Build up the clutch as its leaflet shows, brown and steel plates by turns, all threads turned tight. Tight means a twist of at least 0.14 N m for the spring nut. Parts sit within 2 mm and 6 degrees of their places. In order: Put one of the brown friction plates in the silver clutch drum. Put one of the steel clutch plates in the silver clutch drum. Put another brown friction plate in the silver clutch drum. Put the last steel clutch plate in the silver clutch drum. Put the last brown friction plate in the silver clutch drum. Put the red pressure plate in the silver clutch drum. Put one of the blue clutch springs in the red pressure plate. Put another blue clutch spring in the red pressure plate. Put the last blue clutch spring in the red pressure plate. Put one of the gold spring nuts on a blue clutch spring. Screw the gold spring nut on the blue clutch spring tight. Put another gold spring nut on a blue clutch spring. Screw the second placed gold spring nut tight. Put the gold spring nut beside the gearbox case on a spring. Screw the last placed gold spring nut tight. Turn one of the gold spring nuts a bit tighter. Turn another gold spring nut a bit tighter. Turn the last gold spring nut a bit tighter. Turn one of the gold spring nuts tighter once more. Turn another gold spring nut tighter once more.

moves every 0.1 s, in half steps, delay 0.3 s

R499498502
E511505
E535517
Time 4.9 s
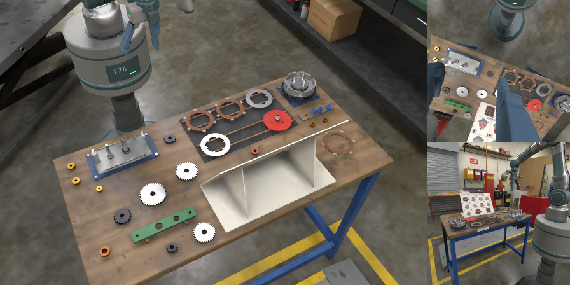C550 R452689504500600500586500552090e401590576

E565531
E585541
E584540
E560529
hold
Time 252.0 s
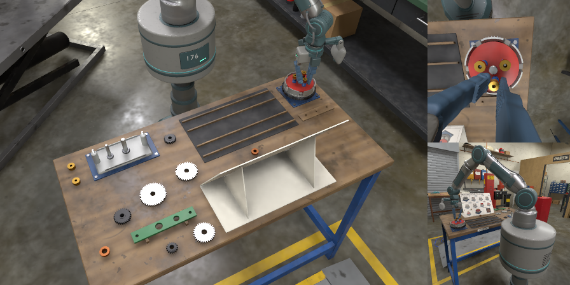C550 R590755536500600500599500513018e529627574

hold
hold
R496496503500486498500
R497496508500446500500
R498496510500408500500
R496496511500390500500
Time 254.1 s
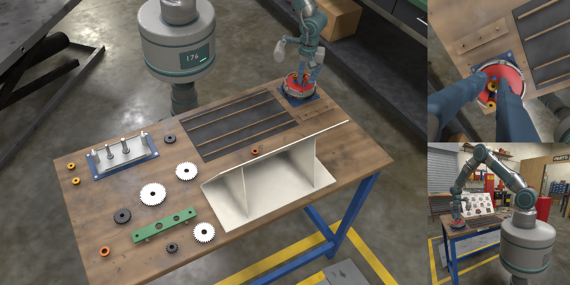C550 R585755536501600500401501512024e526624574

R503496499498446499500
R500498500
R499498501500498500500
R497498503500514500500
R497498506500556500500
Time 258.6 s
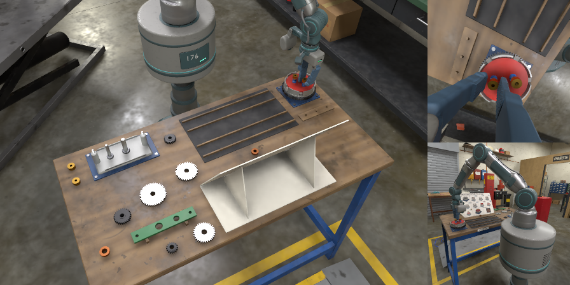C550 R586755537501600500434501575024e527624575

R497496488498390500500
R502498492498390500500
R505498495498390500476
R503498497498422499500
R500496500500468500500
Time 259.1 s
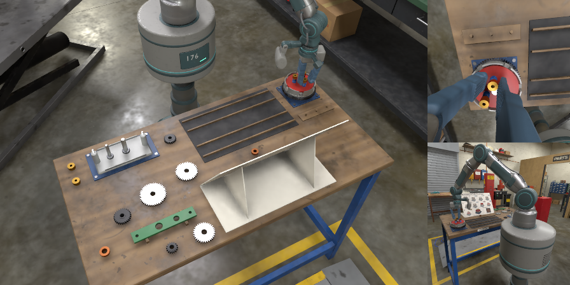C550 R585755535500600500402500481024e527625573

hold
hold
hold
hold
hold
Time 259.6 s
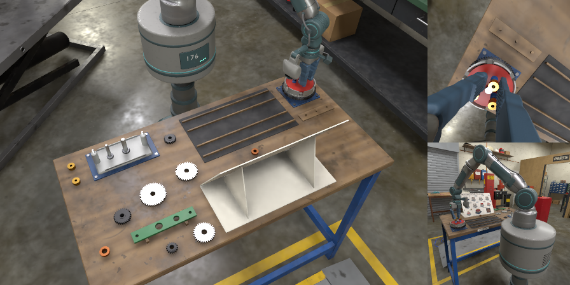C550 R586755534500600500427500431024e527626573

hold
R497496503500534497500
R496496507500580497500
R496496509501606498500
R497496510503612499500
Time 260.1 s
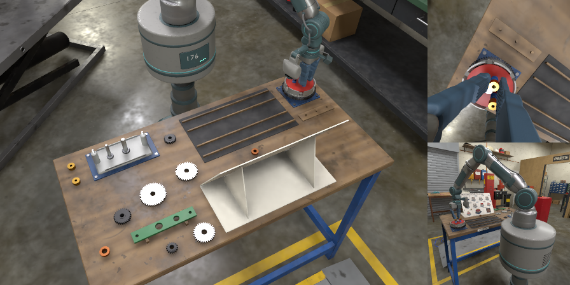C550 R586755534500600500427500432018e527626573

R501496511502614499500
R502496510502614498500
R505496507502612498500
R509496505501612497500
R509496503501614497500
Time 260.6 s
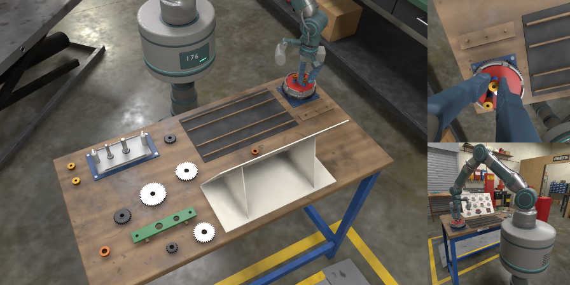C550 R586755535500600499401500517018e527625574

R510496501500614497500
R510496499500614496500
R510496497501614496500
R509496495500614498500
R507496493500614498500
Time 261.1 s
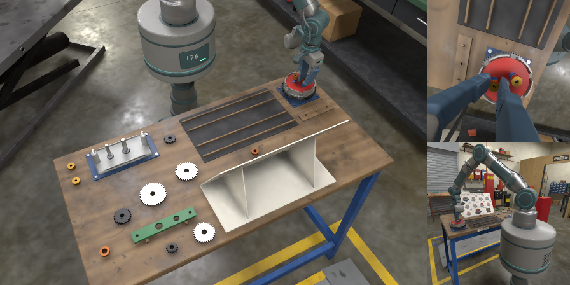C550 R587755537499600500466500594018e528625575

R506496492499614498500
R501496490499614498500
R499496493499588498500
R496496495498552499500
R495496497500528500500
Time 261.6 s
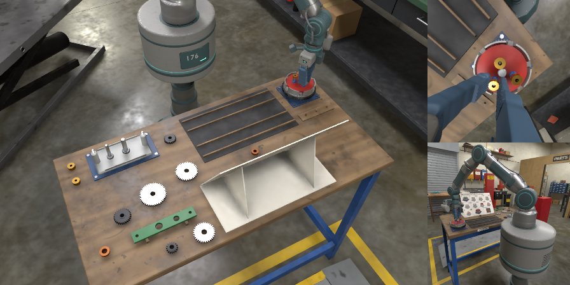C550 R589755537500600501566499576018e529626574

R494496499500516500500
R494496500500510500500
hold
hold
R494496498499516502500
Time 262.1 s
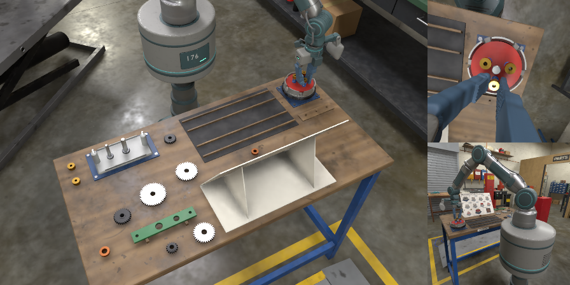C550 R590755536501600500593499536018e529626574

R494496498499532502500
R495496496500532500500
R497496497500524500500
hold
R496496497498504500500
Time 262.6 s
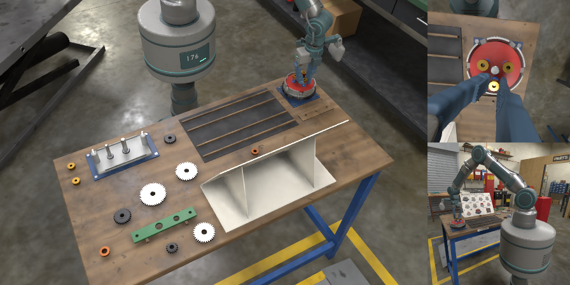C550 R590755536500600500597500523018e529627574

hold
hold
R496496498500500500510
R496496498500500500506
hold
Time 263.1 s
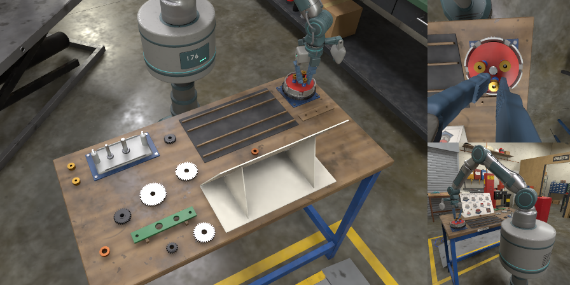C550 R590755536501600500599499513018e529627574

R494498499
R494496499
R496482500
R498468502
R498464504500502500500
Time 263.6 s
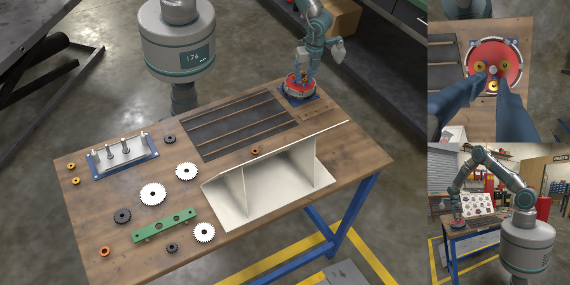C550 R590755535501600500599499513024e529627574

R497474508500508500500
R502486518500520500500
R503494532500534500500
R504498540500540500500
R503498538500538500500
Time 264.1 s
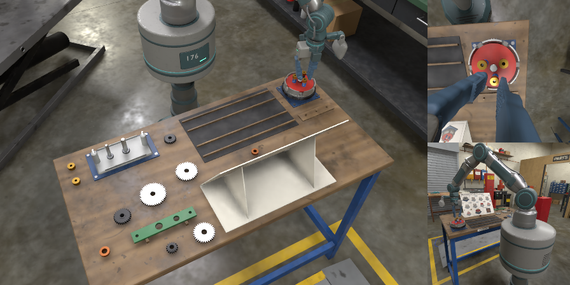C550 R590749536501600500599499510024e527624575

R501506524500526500500
R500514512500512500500
R499524504502504500500
R498530500
R496520499
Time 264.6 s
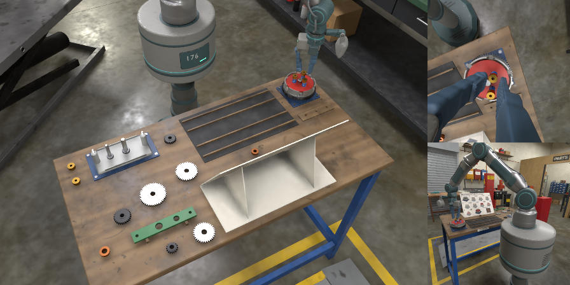C550 R592749545500600499598500479024e528622580

R496504501
hold
hold
R494496501
R492496502500500500476
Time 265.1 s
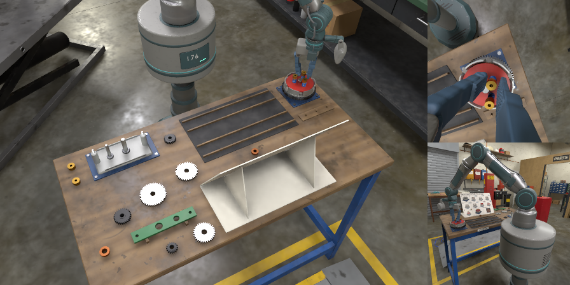C550 R592755545500600500597500477024e530625579

hold
hold
hold
R498496500500508498500
R496496499500546498500
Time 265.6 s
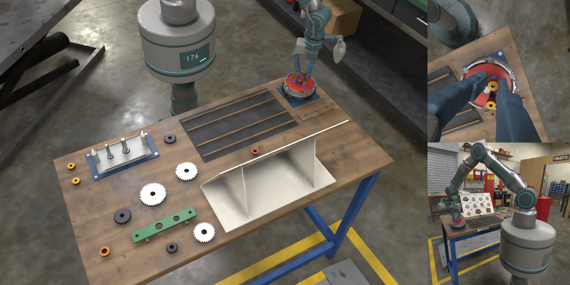C550 R591755545500600500597500477019e530624579

R493496498500586500500
R490496497501606502500
R489496498500610500500
R489496500500610500500
R489496502502604501500
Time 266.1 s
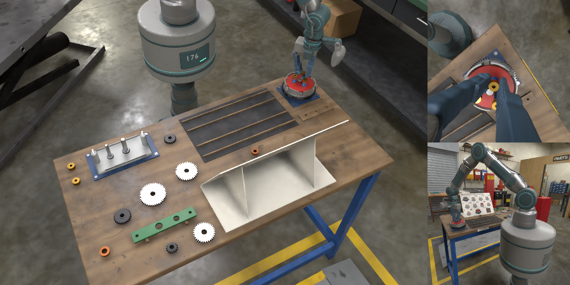C550 R590755545501600500584499446018e529624579

R490496503502574501500
R493496505500542500500
R494496505500520500500
hold
R496496506502504502500
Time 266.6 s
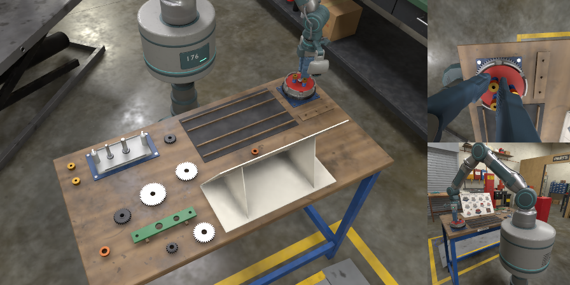C550 R589755544501600500508500400018e528623578

R496496506502504502500
R496496506502504500500
hold
hold
R498496502500500500500
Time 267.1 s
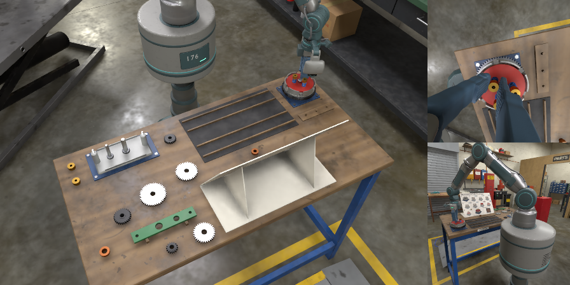C550 R589755543501600499497500400018e528623578

hold
hold
hold
R498498500
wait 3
R498498500500500500510
R498498500500500500506
hold
hold
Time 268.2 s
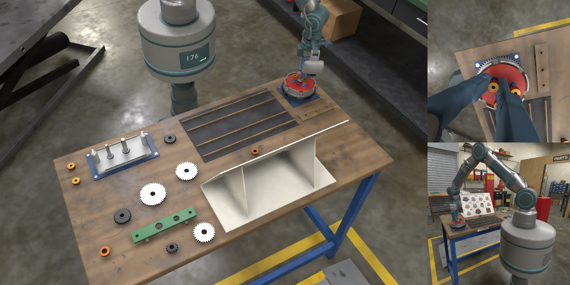C550 R589755543501600500496500400018e529624578

R498496502500490500500
R500496500500452500500
R504496498500414500500
R504496502500400500500
R501498509500408500476
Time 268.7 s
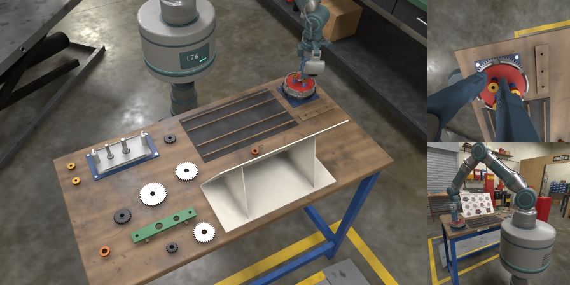C550 R589755543501600500504500400024e529624578

R499498506500444500500
hold
R499496499499498499500
R499496499499508499500
R494496500501540499500
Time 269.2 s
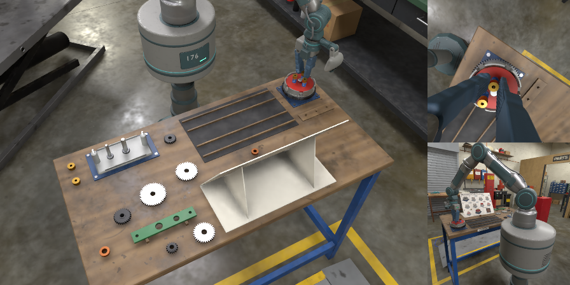C550 R590755544500600500568500427018e529624578

R492496501501572499500
R489496502500586500500
R487496503502580501500
R491496503502552501500
R493496505502524502500
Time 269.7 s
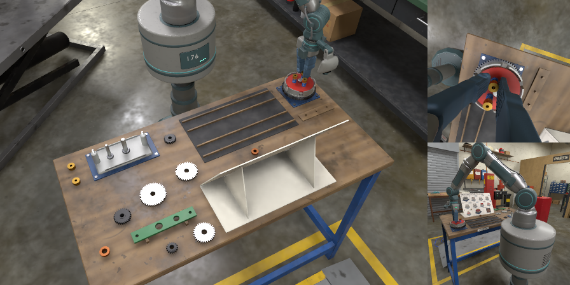C550 R590755544501600500538499408018e529624578

R493496505500512502500
R494496506500510500500
R494496506502510500500
R494496506502510500500
R494496506502512502500
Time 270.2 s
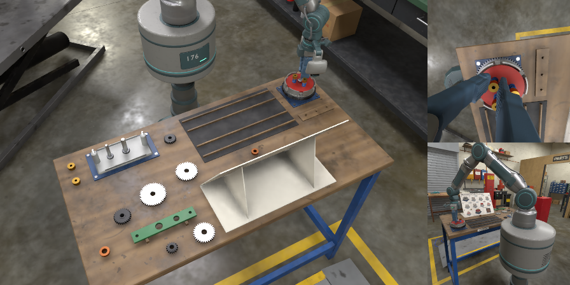C550 R589755543501600499505499400018e528623578

R494496506500512502500
hold
R494496506502504500500
hold
hold
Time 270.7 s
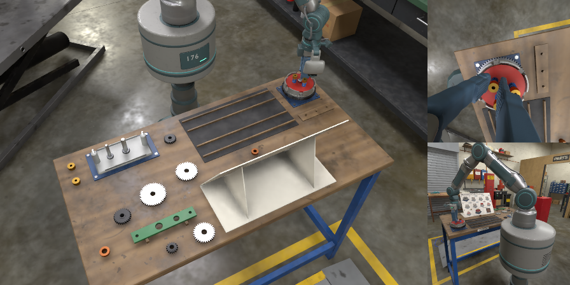C550 R589755543501600499497499400018e528623578

R496496502500500500500
hold
hold
hold
R498498500
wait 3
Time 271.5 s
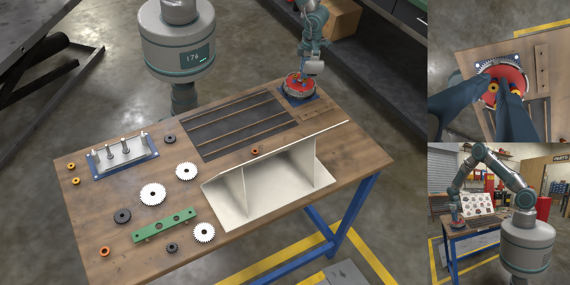C550 R589755543501600499497499400018e528624578

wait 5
R498498500500500500510
R498498500500500500506
hold
hold
R494488502
R494474502500502500500
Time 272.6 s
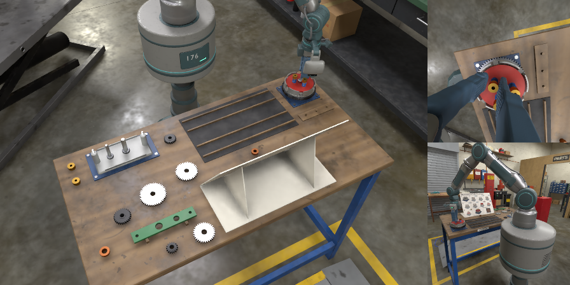C550 R589755543501600499497500400027e529624578

R494466502500498500500
R492466502500488500500
R492476500502468500500
R490488498502444498500
R486498495500424498500
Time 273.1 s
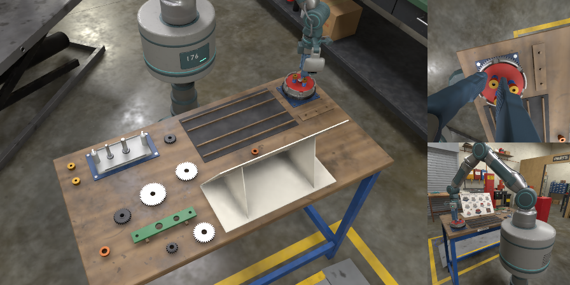C550 R589751543501600499497499400024e527622579

R483498494498408500500
R481496493498398499500
R483496494500394500500
R484496494499402501500
R486498495498416501500
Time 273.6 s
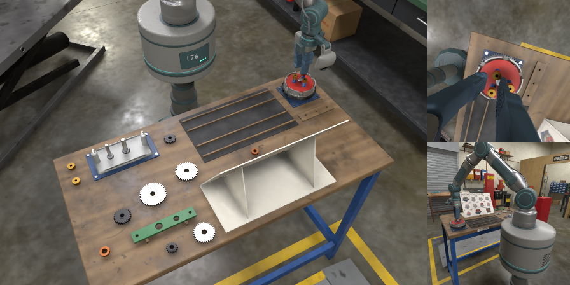C550 R586749543501600500552500415024e525619579

R488502497498436501500
R491512499500460500500
R494522499500480500500
R498528498
R498524500
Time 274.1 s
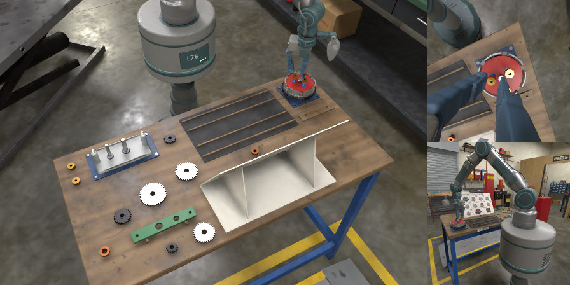C550 R583749541500600500598500481024e523619578

hold
hold
hold
hold
R494498501
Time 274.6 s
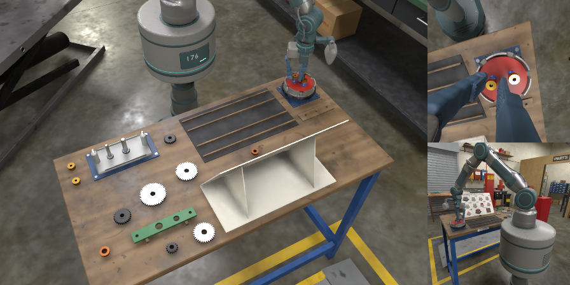C550 R583755541500600500600500490024e526622576

R490498503500500500476
hold
hold
R498498500
R498498500500506498500
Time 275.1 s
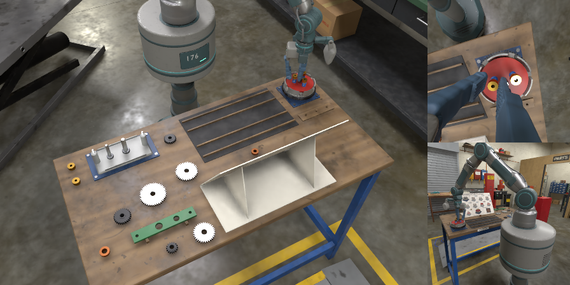C550 R582755541500600500600500490023e525621576

R496498498500540500500
R492498497500576500500
R491498496500592500500
R490498498500594500500
R489498498500596500500
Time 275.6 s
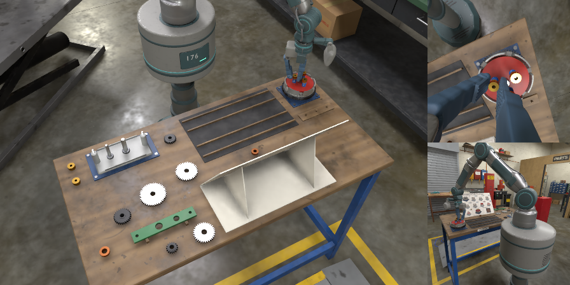C550 R581755541500600500595500470018e525621576

R489498500501596501500
R487498500502596501500
R487498503502590501500
R490498505500558500500
R493498507500526500500
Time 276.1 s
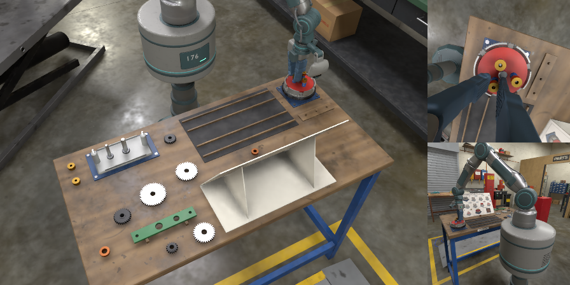C550 R580755539501600500537500407018e524621576

R496498506502512500500
R496498506502508500500
R496498506502508500500
R494498506502508502500
R494498506500510502500
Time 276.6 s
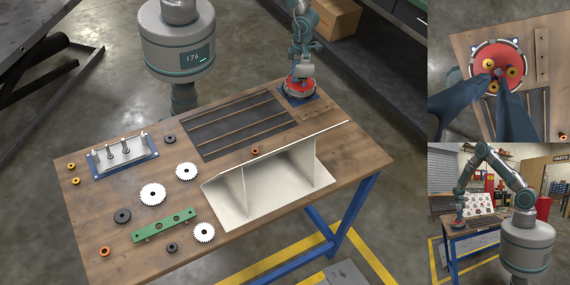C550 R579755539501600500498500400018e524620575

R494498506500510500500
R494498506502506500500
hold
hold
R498496500500500500500
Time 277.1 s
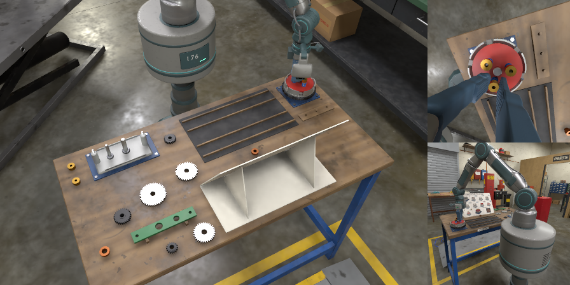C550 R579755539501600499490499400018e524620575

hold
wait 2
R498496502500500500510
R498496502500500500506
hold
hold
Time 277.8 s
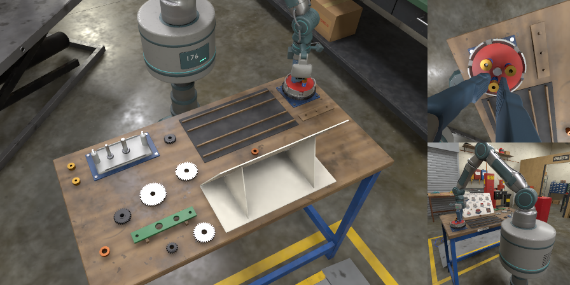C550 R579755539501600500490500401018e524621575

R496492502
R494480503
R494468505500494500500
R496466504500482500500
R500472504500466500500
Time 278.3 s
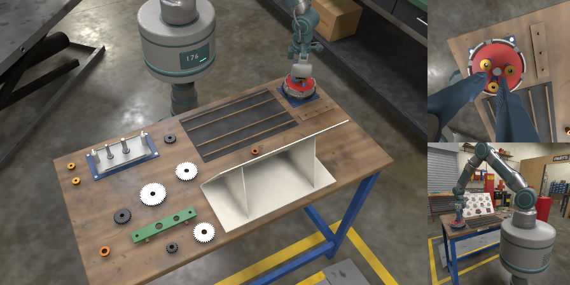C550 R579754539501600500490500401024e524621575

R504482502500442500500
R506494500500420500500
R506500499498404498500
R506498500499396497500
R507496500498394499500
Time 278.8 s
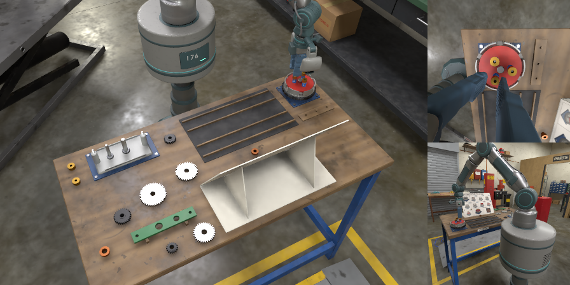C550 R580748539501600500524499403024e521617577

R508498499499394499500
R507498500499394498500
R506496499499394498500
R506496500498394499500
R508498500498396500500
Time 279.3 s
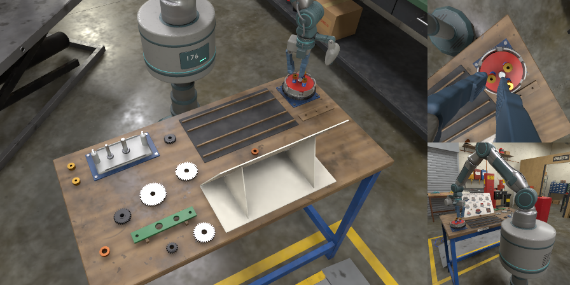C550 R583749539502600500594498466024e523619577

R508498501498396500500
R508496501498394499500
R507496500499394502500
R506498500499398501500
R506498498498408501500
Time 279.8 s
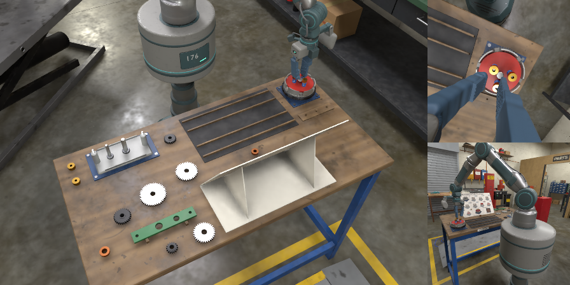C550 R586749539502600501579498561024e524620577

R504500498498426501500
R502508499498450501500
R500518502498472500500
R498528502500488500500
R498526502
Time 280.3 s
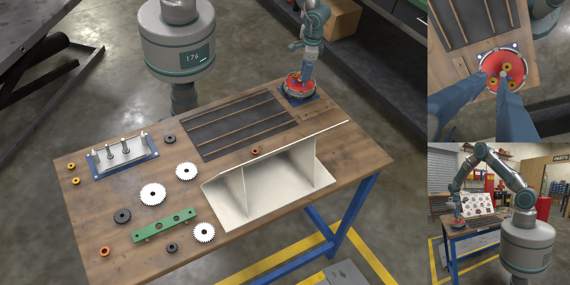C550 R588749538501600500508500600024e526622576

R498512500
hold
hold
hold
R496498498
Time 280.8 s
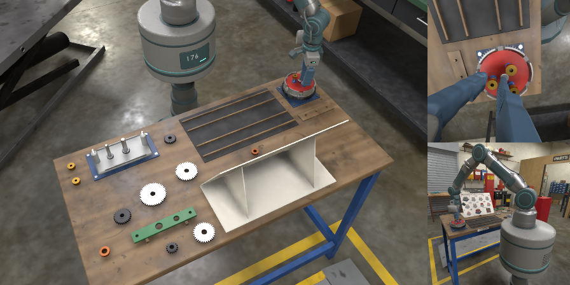C550 R588755538500600500499500600024e528625575

R496498494500500500476
hold
hold
hold
R498498500498508500500
R500498498498540500500
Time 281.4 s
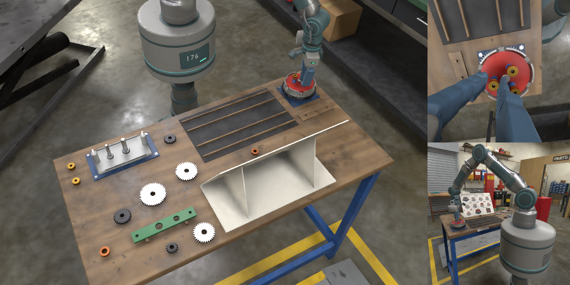C550 R588755538500600500499500600019e528625575

R502498496500576498500
R503498494500592498500
R502498493500596500500
R501496493500596500500
R500496493499592498500
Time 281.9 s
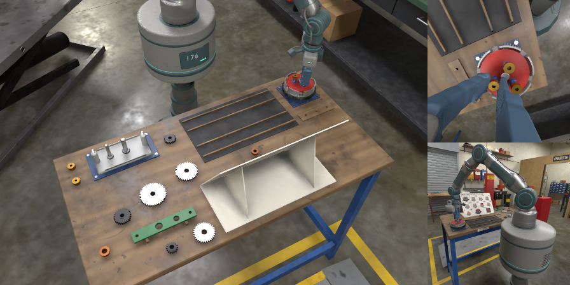C550 R588755537500600500528500596018e528626575

R498496493499568499500
R496496495498540499500
R495498497498520499500
R495498498500508500500
R494496498500504500500
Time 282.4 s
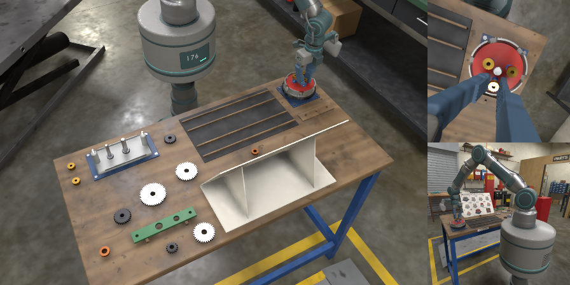C550 R590755537500600500589499546018e529626574

R494496498500504500500
R494496498500504500500
R494498498500504500500
hold
hold
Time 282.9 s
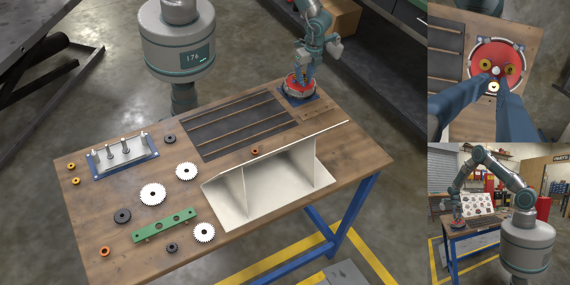C550 R590755536501600500593499536018e529626574

R494498498499518502500
R495498496499532502500
R495498496498530499500
R495496497498522500500
R494496497500514500500
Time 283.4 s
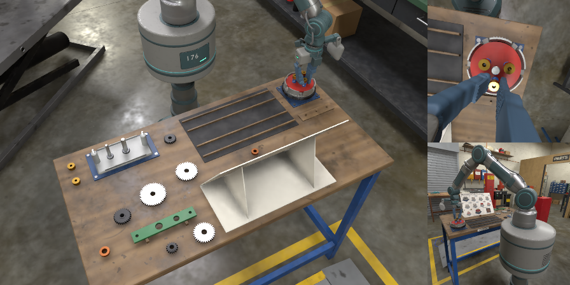C550 R590755536501600500596499529018e529627574

hold
hold
R498496502500500500500
hold
hold
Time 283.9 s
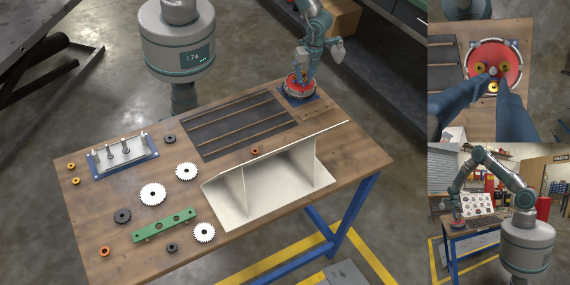C550 R590755536501600500599499513018e529627574

hold
R496496500500500500510
R496496500500500500506
hold
R496498501
R496496501
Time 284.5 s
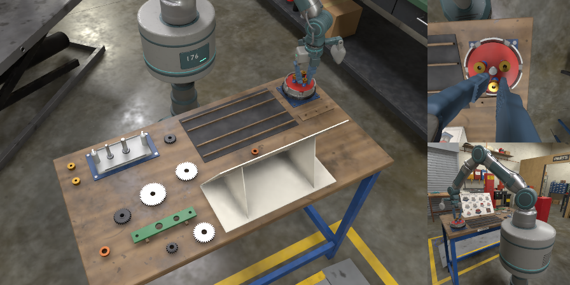C550 R590755536501600500599499512026e529627574

R496486500
R496470500
R496464501498502500500
R498470504498506500500
R498480516500518502500
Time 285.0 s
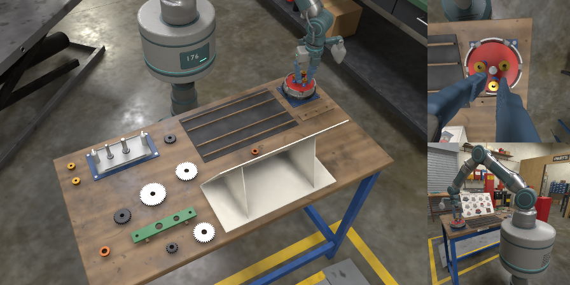C550 R590754536501600501599499513024e529626574

R503488528500530500500
R506496538500538500500
R504500540500540500500
R500506528500530500500
R498512514500516500500
